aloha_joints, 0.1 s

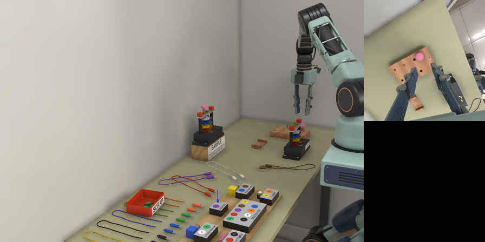R joints 45 51 -26 73 22 62 31, 336 -525 796, 0 0 -100, -97 24 1, 37. Torso joints 236. Base. Camera -141 1310 1358, 49 -82 -31, -86 -50 -5
[0.783, 0.884, -0.450, 1.270, 0.389, 1.079, 0.537, 0.27, 0.236, 0.000, 0.000, 0.000]

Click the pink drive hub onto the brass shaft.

[0.836, 0.955, -0.397, 1.198, 0.372, 1.051, 0.370, 0.27, 0.236, 0.000, 0.000, 0.000]
